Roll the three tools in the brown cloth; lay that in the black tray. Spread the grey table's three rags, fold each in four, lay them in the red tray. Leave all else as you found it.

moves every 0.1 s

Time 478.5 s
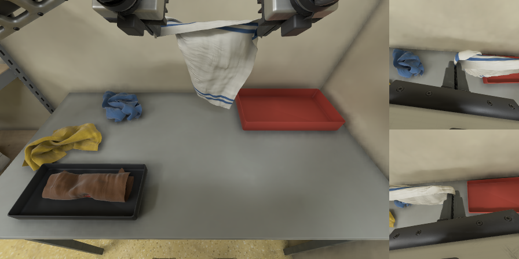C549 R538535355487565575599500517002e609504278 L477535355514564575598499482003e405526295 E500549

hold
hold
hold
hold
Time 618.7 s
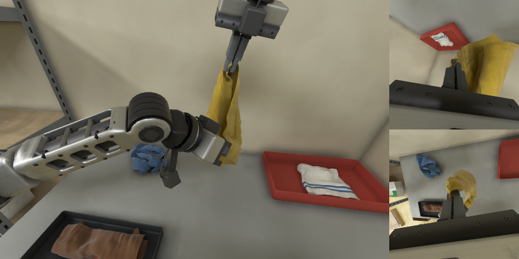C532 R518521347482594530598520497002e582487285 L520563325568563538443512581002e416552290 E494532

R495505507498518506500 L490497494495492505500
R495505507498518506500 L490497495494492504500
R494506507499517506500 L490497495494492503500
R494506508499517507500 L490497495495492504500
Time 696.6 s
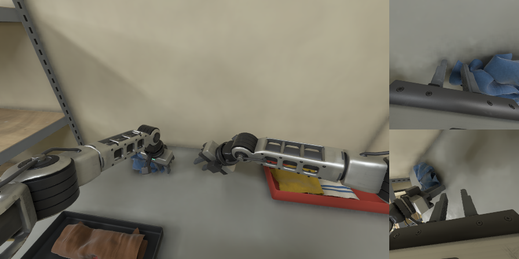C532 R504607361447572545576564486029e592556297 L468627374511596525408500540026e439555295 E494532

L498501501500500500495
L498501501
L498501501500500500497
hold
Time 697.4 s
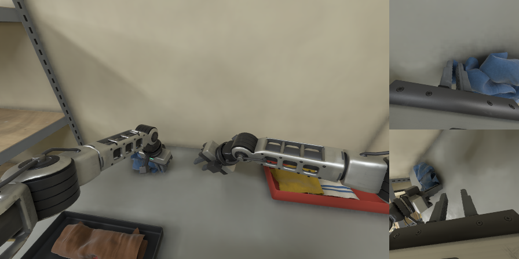C532 R504607361448572545576564486029e592556297 L466627375511596525408500540009e439556295 E494532

L498501501500500500497
L498501501
L498501501500500500495
hold
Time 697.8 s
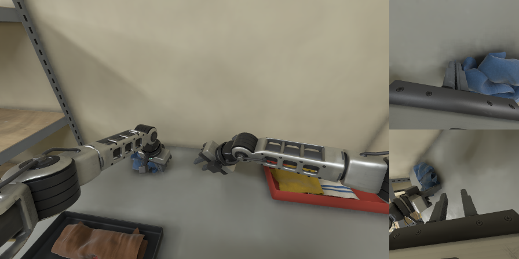C532 R504607361448572545576564486029e592556297 L465627375511596525408500540002e439556295 E494532

L498501501
hold
hold
hold
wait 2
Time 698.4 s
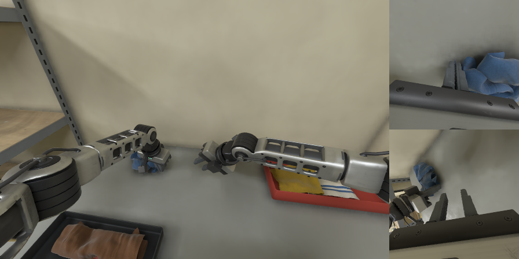C532 R504607361447572545576564486029e592556297 L465627375511596525408500539002e439556295 E494532

R503499499 L501495498500502501500
R507498497 L503489496501503501500
R510496496 L504483495502503501500
R511496495 L505481493502503501500e479485500
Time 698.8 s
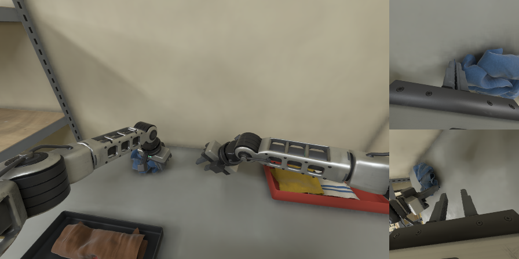C532 R506606360448572545576564486029e595556295 L466623374510596526409498542002e434553295 E494532

R512496495 L504479492502504501500
R513495495 L504478492502504501500
R512494495 L504478493502504501500
R512494495 L505477493503505502500
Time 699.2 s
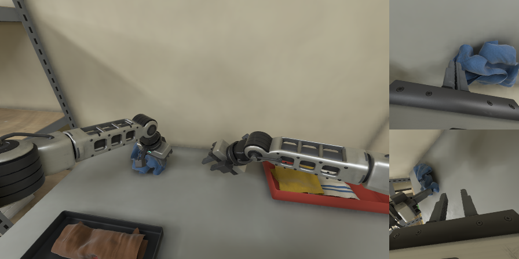C532 R511604358448572545576564486029e599554292 L468614371510595529412495547002e426547295 E494532

R512494495500499500500 L504477494503506503500
R511494494501498500500 L503477494503508503500
R511493494502497500500 L503477494502509503500
R511491494502496499500 L503476495503510504500
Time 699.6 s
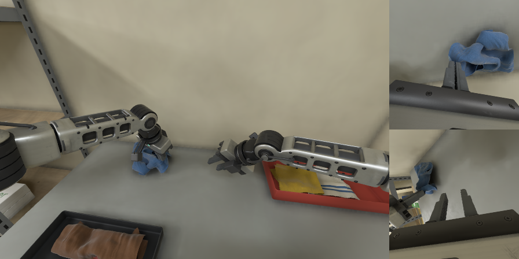C532 R516601355446571545576564489029e604552289 L469604368509594532418489556002e421541294 E494532

R513490494502494499500 L503475495503511505500e493482498
R513490494503493499500e512489491 L502475495503513505500
R512489494504492499500 L502474495503514506500
R511488494505491498500 L502474495504514506500
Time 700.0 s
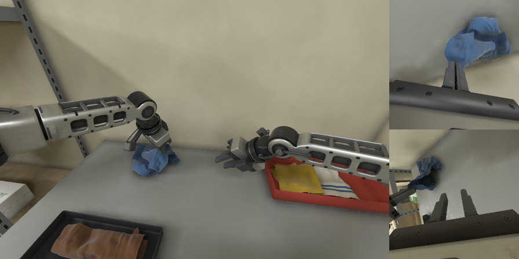C532 R522596353443570543577563499029e609548285 L470593366508593535431480569002e418534293 E494532

R512489494505490498500 L503474494504515506500
R512488494506490498500 L502474495503516507500
R511487494506489499500 L502474495503516508500
R510488494506489499500 L503474495504516507500
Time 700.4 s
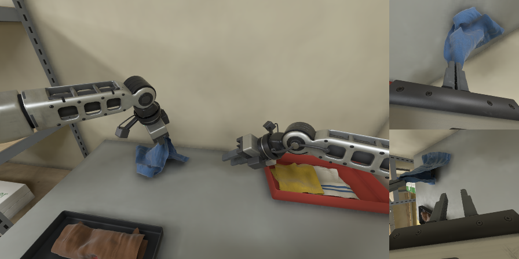C532 R527591350439568540578561516029e614546280 L471582364507592538451470582002e417528292 E494532

R510489495507489498500 L502474495504517507500
R509489494507489498500 L502475496503517508500
R507489495507489499500 L503475496503516508500
R506490496507490499500 L503476496503515507500
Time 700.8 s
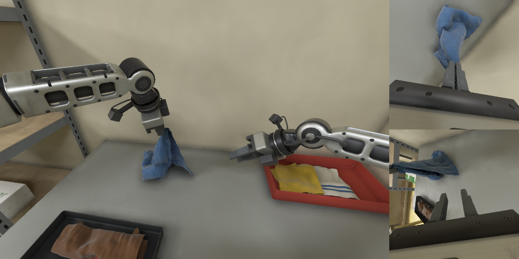C532 R530586348434566537575556534029e617545276 L472572362506591541476462589002e416523291 E494532

R505490496506491499500 L502477496503515507500e498486496
R503491496506491499500 L503478496503515507500e499485496
R502492496506491499500 L504478496503515507500
R502492497506492499500 L504479496503514507500
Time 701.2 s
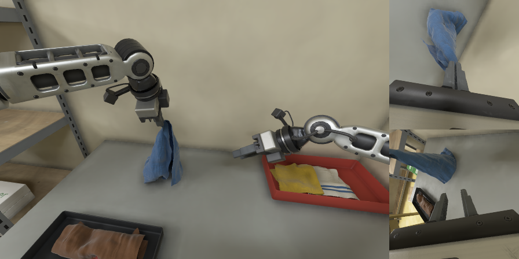C532 R532583346430563533570551549029e618544274 L474562360506590544500456590002e415518289 E494532

R502492497506492499500 L504479496503514507500
R501492497506492499500 L504478496503515507500
R501492497507491499500 L504478495503516507500
R501492497507491499500 L504478496504516508500
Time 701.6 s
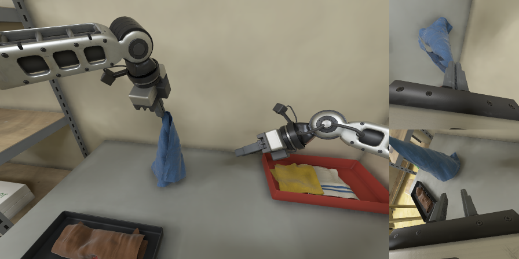C532 R533579345427561531564545562029e619544273 L475553358507588546524454585002e415514288 E494532

R501492497507491499500 L504478496504516508500
R500493497507491499500 L505478496504516508500
R500493497507491500500 L505478496503516509500
R500493497507491500500 L505479496503516509500e504487496
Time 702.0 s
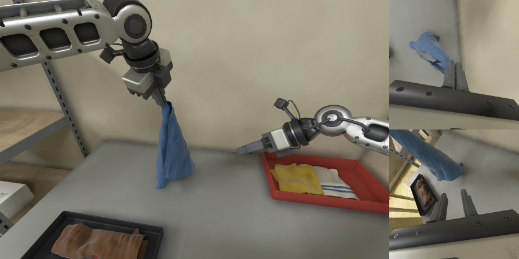C532 R533576344424559527555537574029e619544272 L477544356507587549549454574002e416509287 E494532

R501492498508492500500 L505479496504515509500
R501492498508492499500 L505479496504515509500
R501493497508492499500 L505479496503515509500
R500494497507492500500 L505480497503515509500
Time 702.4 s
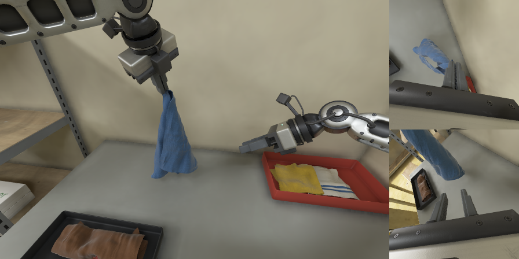C532 R533573343421557524546527584029e620545272 L479534355507585552570458558002e418505285 E494532

R500494498507492500500 L505481497504515509500
R500494498507492500500 L504481497504515508500
R500493498508492500500 L504482496503514508500
R500494497507493500500 L504483497503513508500
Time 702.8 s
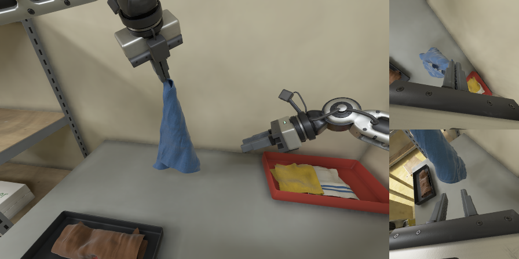C532 R533570342419554521535518592029e620545271 L481527353508584554585466539002e420501284 E494532

R501495498507494500500 L505483497503512508500
R501495498507494500500 L505484497503512508500
R500495498506494500500 L504485497503511507500
R500495499505494501500 L503486498502510507500
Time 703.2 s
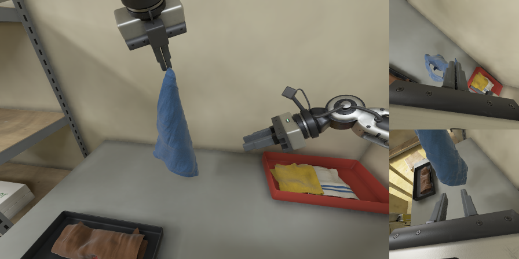C532 R533568341417552519527508596029e620545271 L483520352509582557594475522002e422499284 E494532

R500496499505495501500 L503488498502509506500e504492496
R500496499505496500500 L503489498502508506500
R500496498504496500500 L502490498502507505500
R500496498504497500500 L502492498502506504500
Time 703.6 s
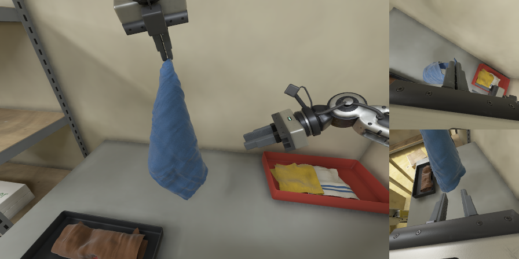C532 R533566340415551517520502598029e620546271 L484515351508581558598483510002e423496282 E494532

R500499499502498500500 L501495499501504502500
R500500500
hold
hold
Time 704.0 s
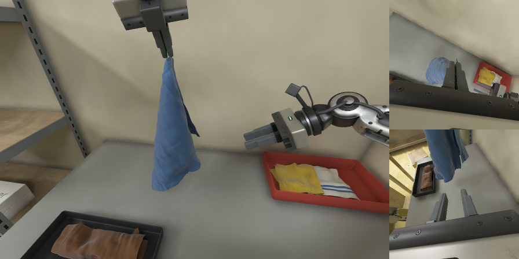C532 R533566340415550516518500598029e620546271 L485513351509581558599485506002e424495282 E494532

hold
hold
hold
hold
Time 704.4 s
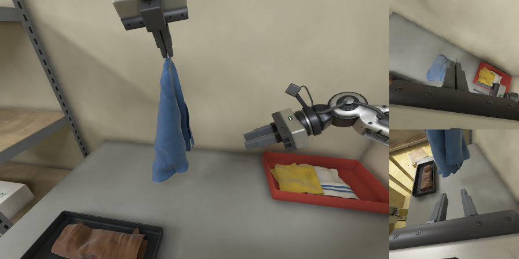C532 R533566340415550516519500598029e620546271 L485513351509581558599484506002e423495282 E494532

hold
hold
hold
hold
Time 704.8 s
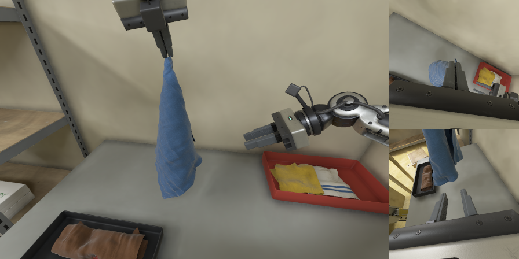C532 R533566340415550516519500598029e620546271 L485513351509581558599484506002e423495282 E494532

hold
hold
hold
hold
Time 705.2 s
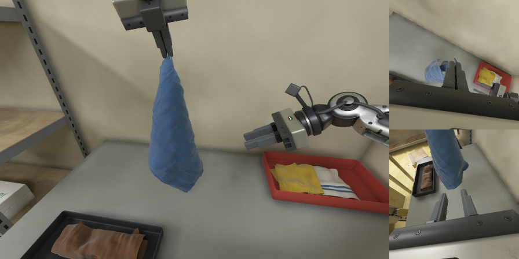C532 R533566340415550516519500598029e620546271 L485513351509581558599484506002e423495282 E494532

hold
hold
hold
hold
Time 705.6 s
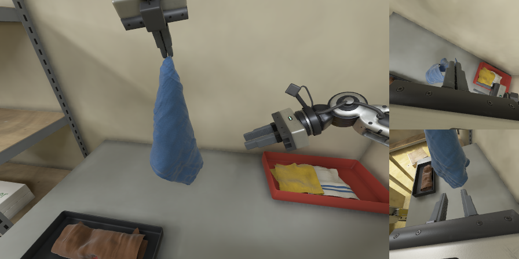C532 R533566340415550516519500598029e620546271 L485513351509581558599484506002e423495282 E494532

hold
hold
hold
hold
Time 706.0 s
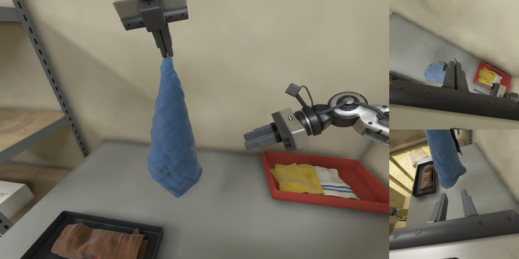C532 R533566340415550516519500598029e620546271 L485513351509581558599484506002e423495282 E494532

hold
hold
hold
hold
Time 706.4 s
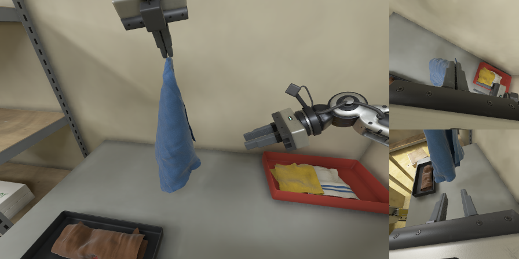C532 R533566340415550516519500598029e620546271 L485513351509581558599484506002e423495282 E494532

hold
hold
hold
hold
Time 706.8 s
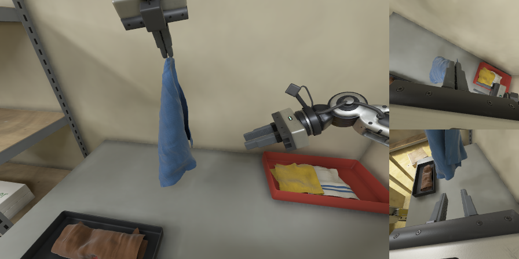C532 R533566340415550516519500598029e620546271 L485513351509581558599484506002e423495282 E494532

hold
hold
hold
hold
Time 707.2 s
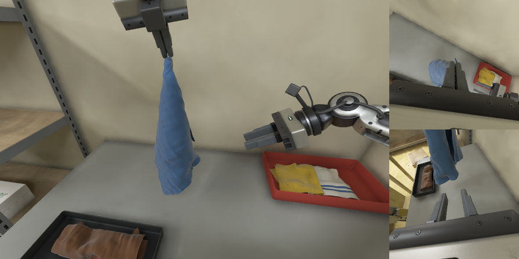C532 R533566340415550516519500598029e620546271 L485513351509581558599484506002e423495282 E494532

hold
hold
hold
hold
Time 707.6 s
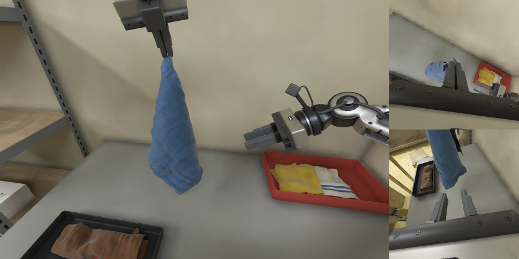C532 R533566340415550516519500598029e620546271 L485513351509581558599484506002e423495282 E494532

hold
hold
hold
hold
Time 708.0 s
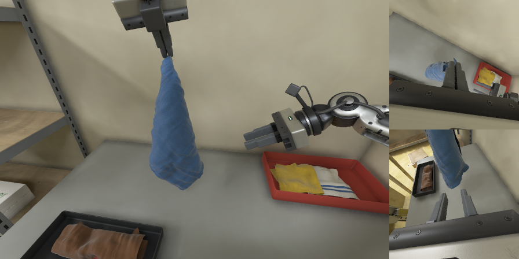C532 R533566340415550516519500598029e620546271 L485513351509581558599484506002e423495282 E494532

hold
hold
hold
hold
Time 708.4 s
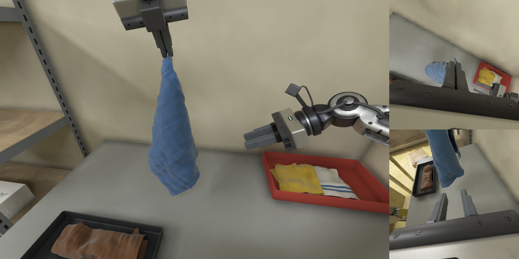C532 R533566340415550516519500598029e620546271 L485513351509581558599484506002e423495282 E494532

hold
hold
hold
hold
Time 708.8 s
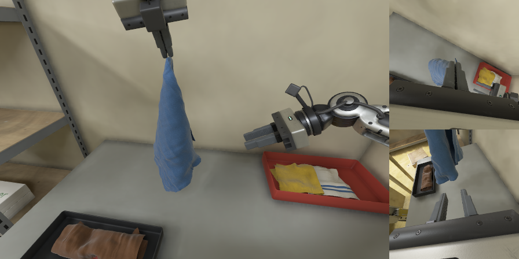C532 R533566340415550516519500598029e620546271 L485513351509581558599484506002e423495282 E494532

hold
hold
hold
hold
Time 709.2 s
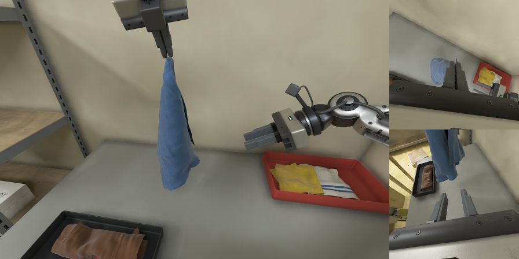C532 R533566340415550516519500598029e620546271 L485513351509581558599484506002e423495282 E494532

hold
hold
hold
hold
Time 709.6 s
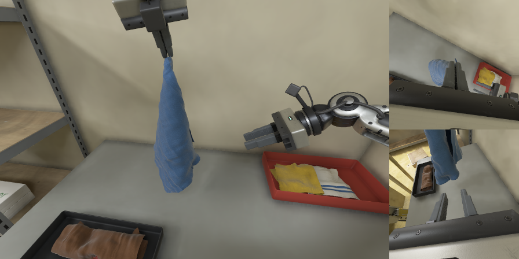C532 R533566340415550516519500598029e620546271 L485513351509581558599484506002e423495282 E494532

hold
hold
hold
hold
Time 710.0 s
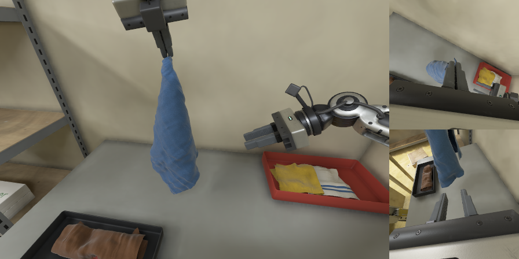C532 R533566340415550516519500598029e620546271 L485513351509581558599484506002e423495282 E494532

hold
hold
hold
hold
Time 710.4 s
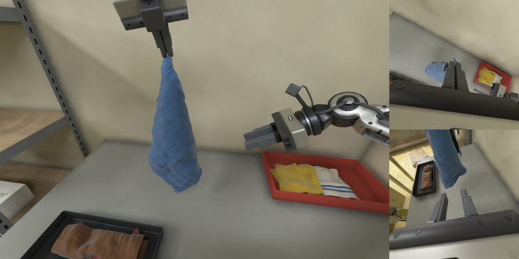C532 R533566340415550516519500598029e620546271 L485513351509581558599484506002e423495282 E494532

hold
hold
hold
hold
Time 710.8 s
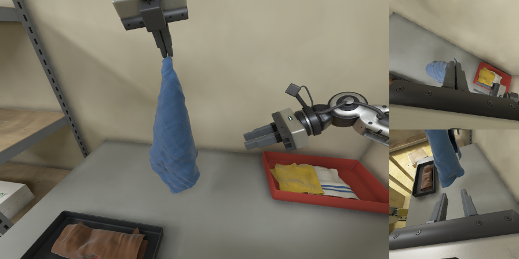C532 R533566340415550516519500598029e620546271 L485513351509581558599484506002e423495282 E494532

hold
hold
hold
hold
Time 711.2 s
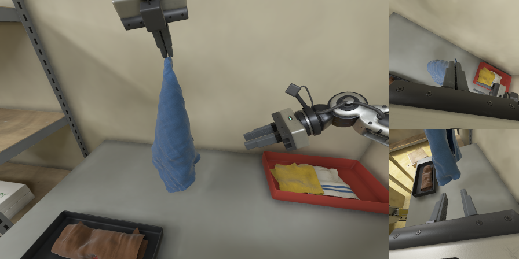C532 R533566340415550516519500598029e620546271 L485513351509581558599484506002e423495282 E494532

hold
hold
hold
hold
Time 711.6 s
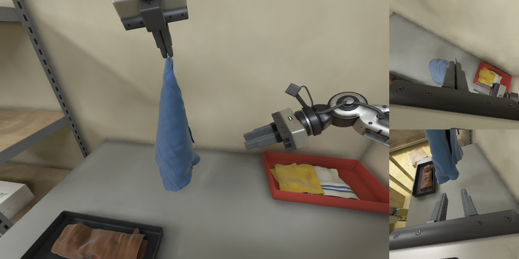C532 R533566340415550516519500598029e620546271 L485513351509581558599484506002e423495282 E494532

hold
hold
hold
hold
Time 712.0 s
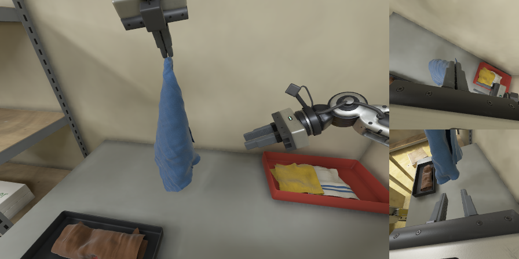C532 R533566340415550516519500598029e620546271 L485513351509581558599484506002e423495282 E494532

hold
hold
hold
hold
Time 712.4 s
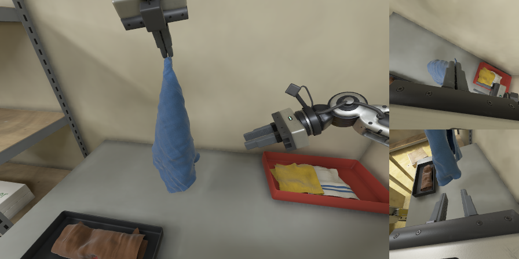C532 R533566340415550516519500598029e620546271 L485513351509581558599484506002e423495282 E494532

hold
hold
hold
hold
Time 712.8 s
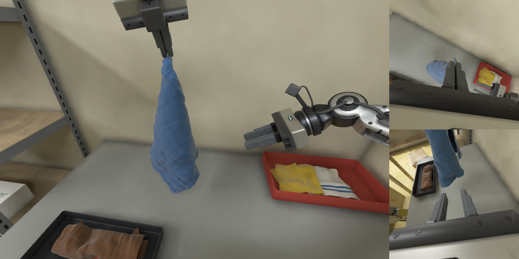C532 R533566340415550516519500598029e620546271 L485513351509581558599484506002e423495282 E494532

hold
hold
hold
L500500500500499500500
L500500500500498499500
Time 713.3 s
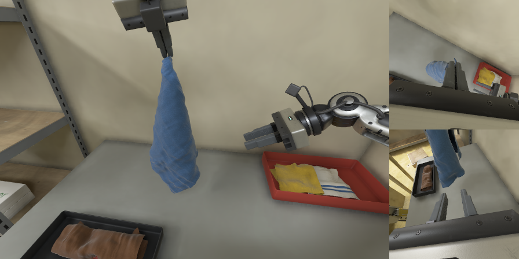C532 R533566340415550516519500598029e620546271 L485513351509581558599484507002e424495282 E494532

L500500500499497498500
R499500500500501500500 L500500500499497497500
L500500500499496496500
R499500499 L500500501500495496500
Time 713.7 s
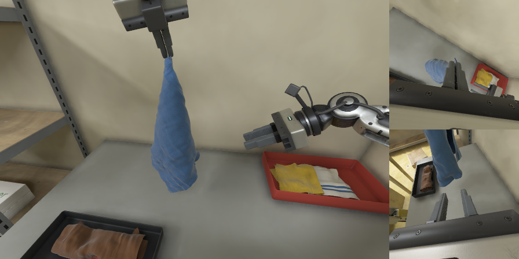C532 R533566340415550517519500598029e620546271 L485513351509581558597480512002e424495282 E494532

L499500501499495495500
R499500500500501500500 L499500500499494495500
R499500500 L499500500498493494500
R499500499500501499500 L500500501498491493500
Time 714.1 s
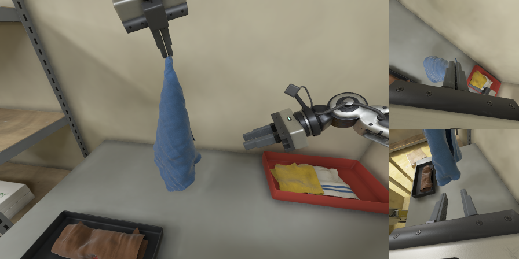C532 R533566340415550517520500598029e620546271 L484513351510581557594473521002e423496282 E494532

R498500500500502499500 L500501501498490492500
R498500500 L500501501498489491500
R498500499499501500500 L499500501498487490500
R498500499499502499500 L499500501497485488500
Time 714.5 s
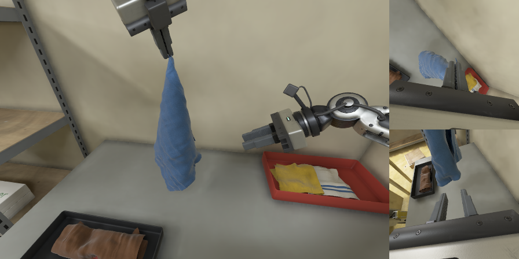C532 R532566339416551519522501597029e620545271 L484514352512582557585462537002e423496283 E494532

R497501499 L499500501496484487500e498499499
R497501499500502499500 L499500501496483486500
R497501499500503499500 L499500501496481485500
R497500499499503499500 L499501502495479484500
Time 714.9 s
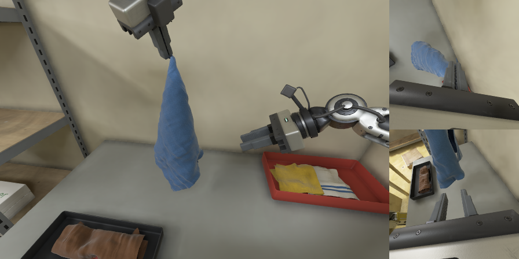C532 R531566339418553522526500597029e620545271 L484514352514582555564450559002e422497283 E494532

R496500499499503500500 L499500502494478483500
R495500499500503499500 L499500502494476482500
R496501498500503499500 L499501502493474481500e498500498
R496500498500503499500 L498501502493473480500
